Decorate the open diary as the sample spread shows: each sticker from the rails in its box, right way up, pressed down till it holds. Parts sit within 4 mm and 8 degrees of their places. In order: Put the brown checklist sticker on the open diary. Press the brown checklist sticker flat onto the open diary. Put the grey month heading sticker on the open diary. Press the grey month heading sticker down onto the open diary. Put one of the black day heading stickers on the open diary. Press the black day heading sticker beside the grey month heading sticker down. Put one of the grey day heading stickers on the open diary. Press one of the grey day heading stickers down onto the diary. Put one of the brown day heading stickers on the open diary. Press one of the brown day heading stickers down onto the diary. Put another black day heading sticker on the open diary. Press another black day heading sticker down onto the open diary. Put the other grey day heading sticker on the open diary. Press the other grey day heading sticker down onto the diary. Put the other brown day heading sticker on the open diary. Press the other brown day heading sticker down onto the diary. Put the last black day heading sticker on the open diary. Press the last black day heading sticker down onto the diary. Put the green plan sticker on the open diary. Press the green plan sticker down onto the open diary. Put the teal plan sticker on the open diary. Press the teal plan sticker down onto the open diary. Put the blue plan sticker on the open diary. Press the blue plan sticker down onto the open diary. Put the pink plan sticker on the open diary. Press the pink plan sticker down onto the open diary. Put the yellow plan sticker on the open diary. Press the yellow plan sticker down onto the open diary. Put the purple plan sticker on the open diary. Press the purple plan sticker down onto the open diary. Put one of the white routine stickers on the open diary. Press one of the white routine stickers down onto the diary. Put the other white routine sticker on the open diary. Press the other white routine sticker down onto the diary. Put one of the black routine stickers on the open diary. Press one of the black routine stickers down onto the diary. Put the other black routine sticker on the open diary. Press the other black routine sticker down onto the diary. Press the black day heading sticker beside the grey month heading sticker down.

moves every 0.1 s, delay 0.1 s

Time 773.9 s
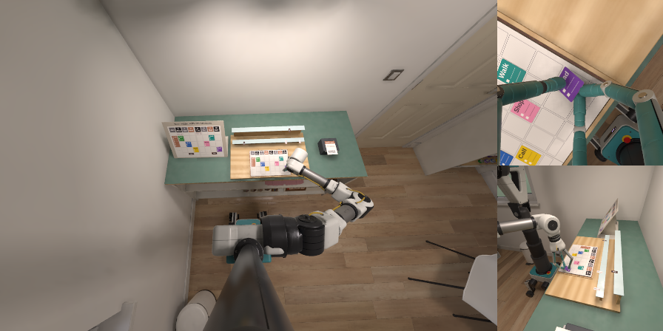C568 R572784361500600509503509400013t500473699i505502698m495502698e627696283

R499504500488500499500
R499504500490500500500
R499507500491500500500t500500501
R499506500493500500500
R499507498
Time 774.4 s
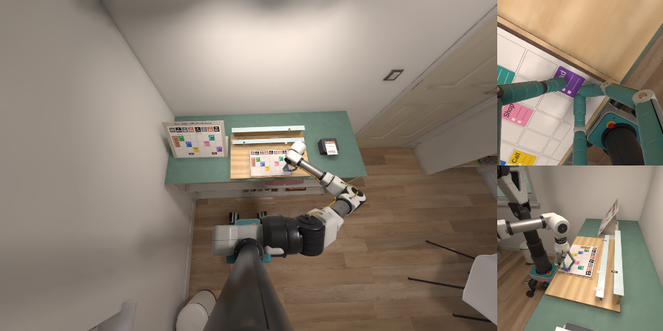C568 R573785360500600493503493400012t500475699i505502698m495503698e623699290

R499507496t500499501
hold
R499507494
hold
hold
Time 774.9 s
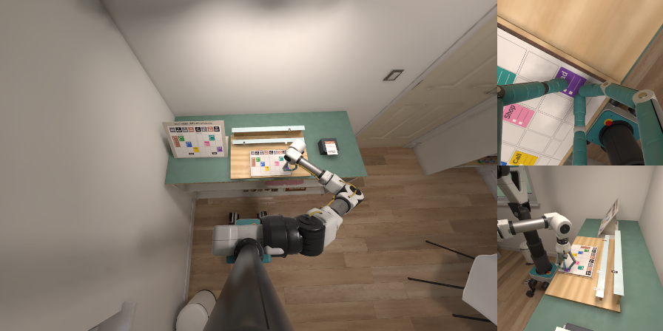C568 R573785361500600490503490401011t500476698i505502698m495503698e622699292

Rt500499501
R499507495
R499502495
R500494496
R503489500501500500500
R507488507509500500500
R512490515517500500500
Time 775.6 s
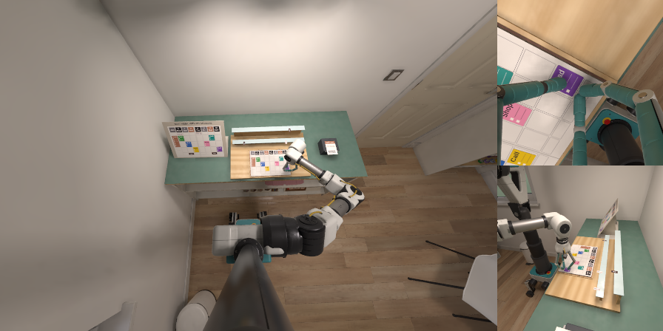C568 R573784360500599489503489401012t500475699i505502698m495503698e622698291

R514494517522500501500
R515496519524500501500
R515497520525500501500
R515498520525500501500
R515499520525500501500
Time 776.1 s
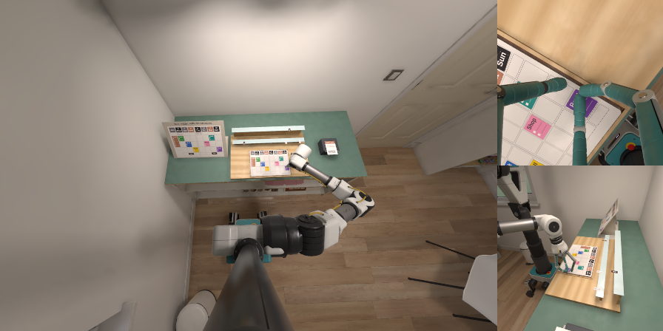C568 R578782369500599517503517401012t500475699i505502698m495502698e629694282

R514499520525499501500
R515499520525500501500
R515500520525500501500
R515500520525500501500
R514500521525499501500
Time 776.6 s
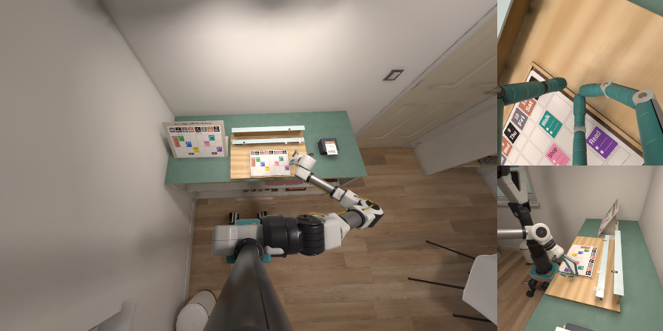C568 R585781380499587549502549413012t500475699i505502698m495502698e633693271

R514500521525499501500
R514501521525499501500
R514501521526500501500
R514502521526500501500e465556462
R514502521526500500500e448569459
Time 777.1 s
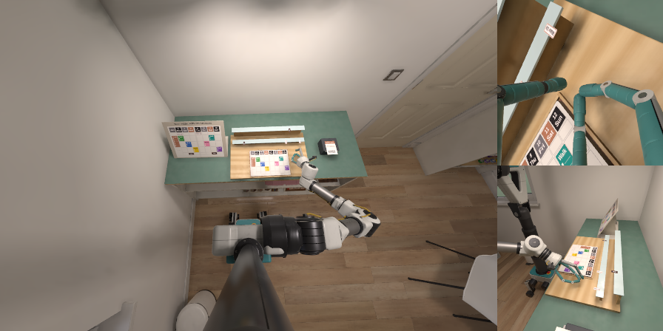C568 R591780391497565576502576435012t500475699i505502698m495502698e631701261

R515501520524500500500e431578461
R516503518522500500500e414580468
R516504516520501500500
R515506514519501500500
R512507513518501500500
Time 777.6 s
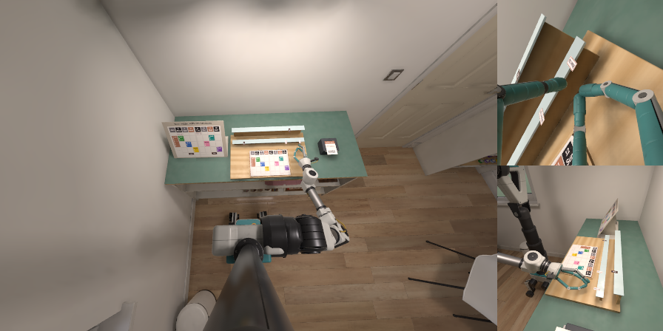C568 R597779402496537593501593463012t500475699i505502698m495502698e605729248

R507505509514501500500
hold
hold
hold
hold
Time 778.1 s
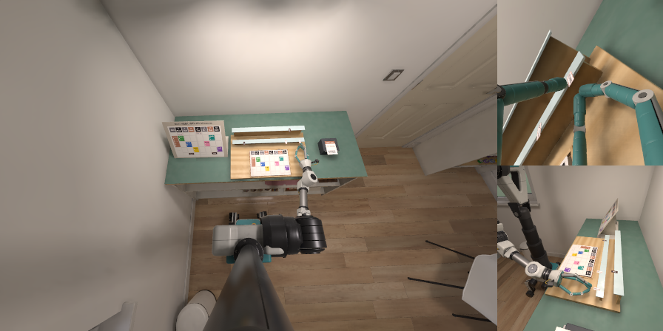C568 R601780406497521598501598479012t500475699i505502698m495502698e576743252

hold
hold
hold
R499497499
hold
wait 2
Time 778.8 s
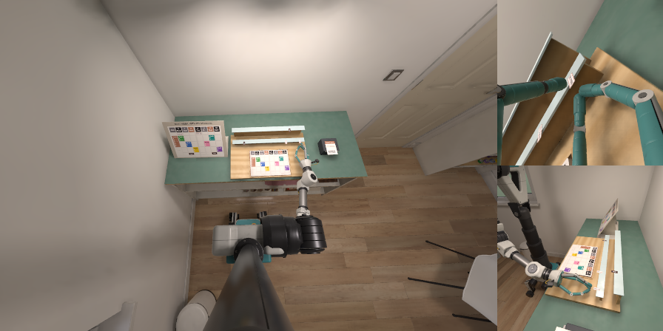C568 R601780406497521598501598479012t500475699i505502698m495502698e575743252

R499499506
R498500512
R497500516
R497499514
R498497510
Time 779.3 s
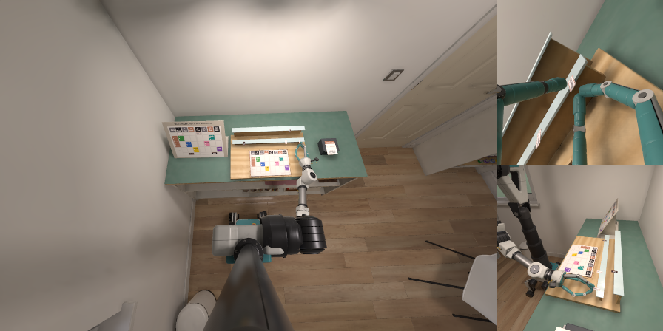C568 R601780410497521598501598479012t500475699i505502698m495502698e575743255

R499496505
hold
hold
hold
Rt500502501
hold
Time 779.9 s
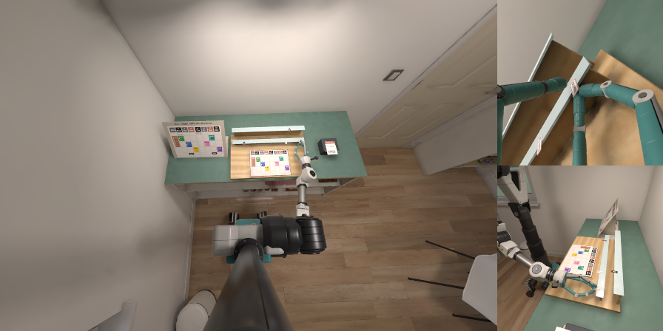C568 R601780412497521598501598479012t500475699i505502698m495502698e575743258

Rt500502501
Rt500503501
Rt500504500
Rt500505500
Rt500505499
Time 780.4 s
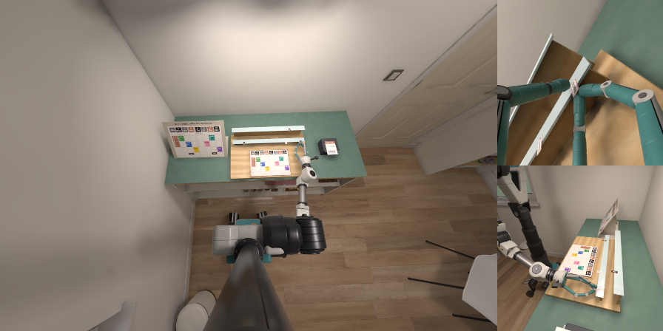C568 R601780412497521598501598479008t500480701i505502698m495502698e575743258

Rt500505500
Rt500505499
Rt500505499
Rt500505499
Rt500504500
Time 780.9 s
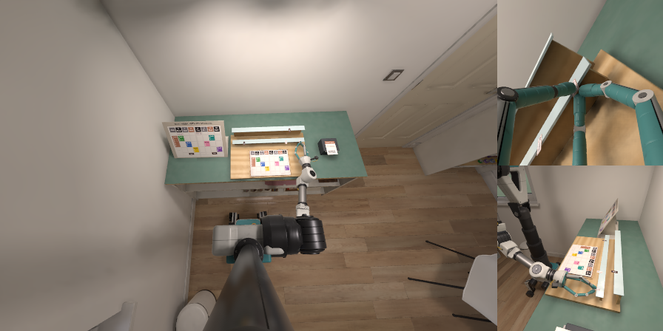C568 R601780412497521598501598479003t500488700i505502698m495502698e575743258

Rt500504500
Rt500504500
Rt500505499
Rt500505499
Rt500506498
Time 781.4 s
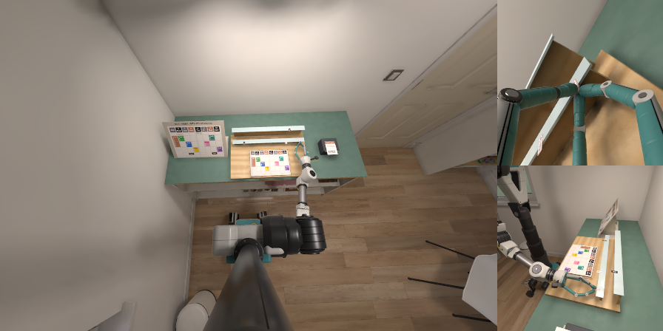C568 R601779412497521598501598479001t500490700i505502698m495502698e575743258

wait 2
Rt500505498
Rt500504498
R499497499
R499495499
R499492499
R499490499
R500486494497500500500
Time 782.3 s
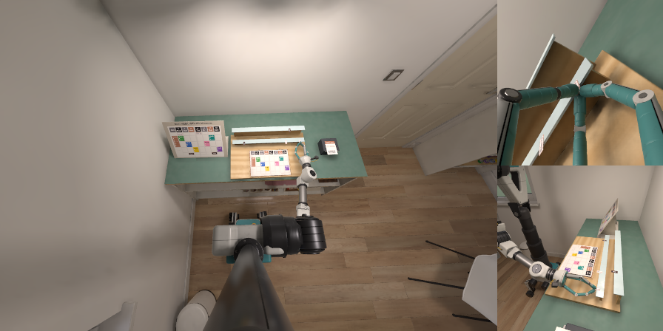C568 R601779412497521598501598479001t500492699i505503698m495503699e576743257

R500485489493500500500t500502500
R500485485488499500500t500501500
R498487484486499500500t500501500e605441492
R496492483484500500500t500500501e605428505
R491497481484504502500e585428516
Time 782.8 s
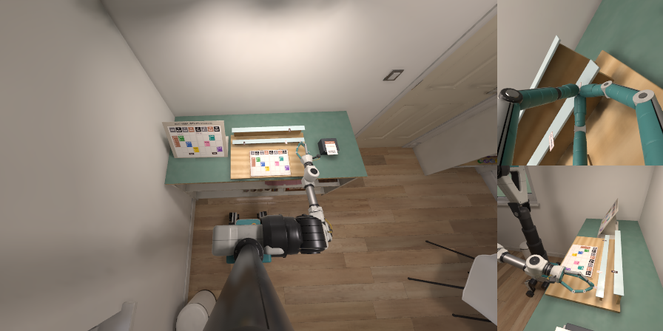C568 R601774409497531595501595469001t500492699i505503698m495503699e600733252

R485500481484509503500e561440522
R479501484486514505500t500500498e533463524
R473501488488518506500t500499499e509487523
R470501492489520507500t500498499e493505521
R468500494490521508500t500500499
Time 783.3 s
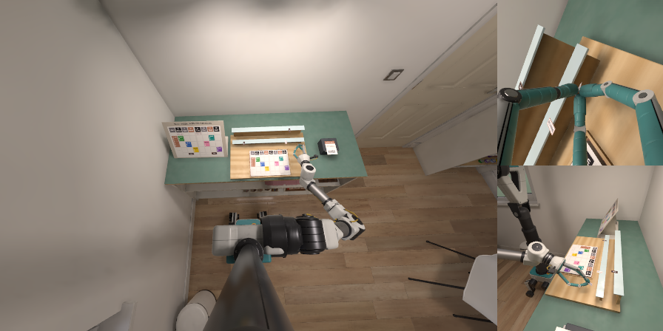C568 R595774402506549587491587452001t500490699i505503698m495503698e622712259

R468500495490521508500t500501500
R468499495491521508500
R469499495491521508500
R469499495491521508500t500502500
R469499496491522508500t500503500
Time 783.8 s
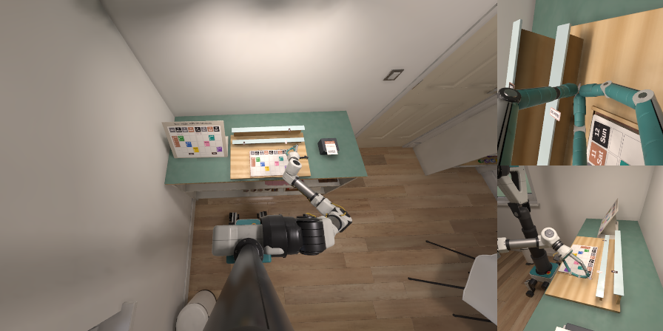C568 R584776399524561575466578447001t500490700i505502698m495503698e612721268

R469499496491522507500t500503500
R470499497491522507500
R470499497491521507500
R470499497491521508500t500502498
R470499496491521508500t500501498
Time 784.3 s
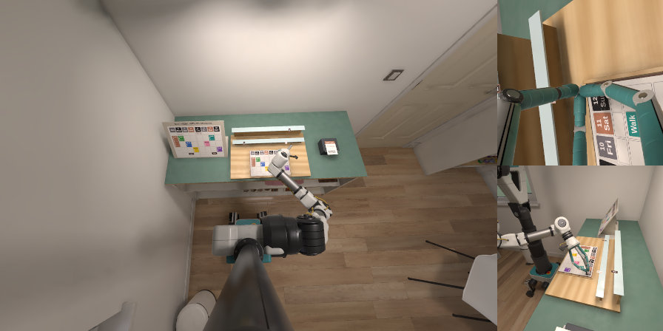C568 R573777397537573558442566452001t500492700i505503698m495503699e595731279

R470499497491521508500
R471499497491521508500t500500499
R471500497491521508500t500500501
R471500497491522508500t500501501
R471500497491522508500t500503501
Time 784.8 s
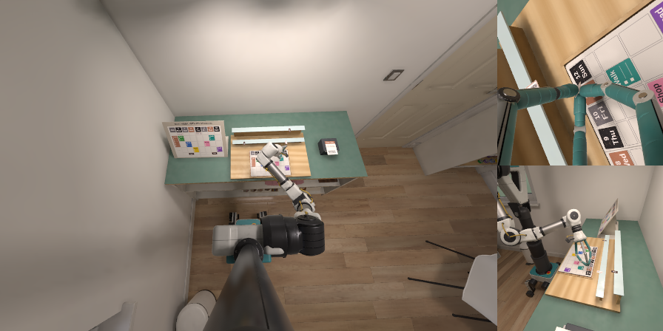C568 R563778395541584536423553465001t500491699i505503698m495503698e576734290

R472499497491521507500
R472500497491521507500t500502500
R472500497492521507500
R474500497492520507500t500501498
R477499497493517507500t500499499
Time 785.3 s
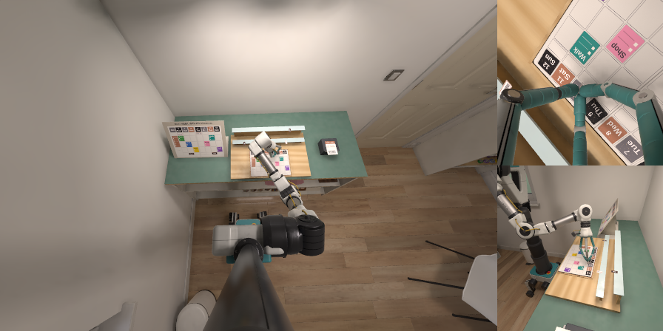C568 R551779392539591513410541485001t500492700i505503698m495503699e558732301

R484499497495511505500t500498499
hold
Rt500501500
hold
hold
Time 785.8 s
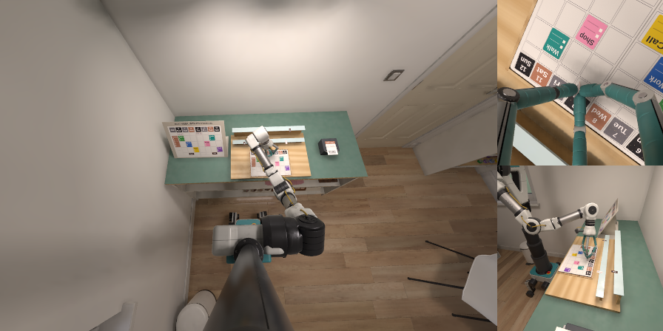C568 R546780390534594501406534496002t500490699i505503698m495503698e550729305

Rt500502500
hold
R500499499t500503500
R500500499
hold
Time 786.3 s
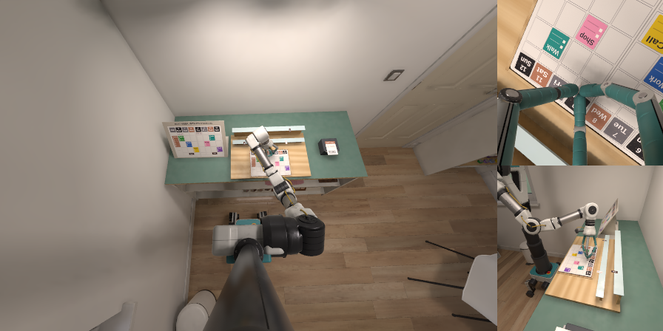C568 R546780390534594501406534496001t500491700i505503698m495503699e550729305

hold
hold
Rt500497499
hold
hold
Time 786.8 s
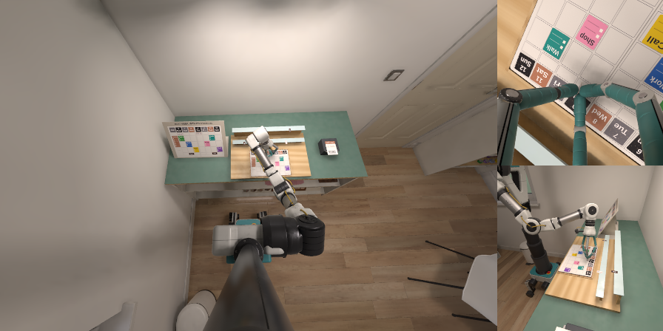C568 R546780390534594501406534496002t500490699i505503698m495503698e550729305

Rt500497499
Rt500496500
Rt500495500
Rt500494501
Rt500495501
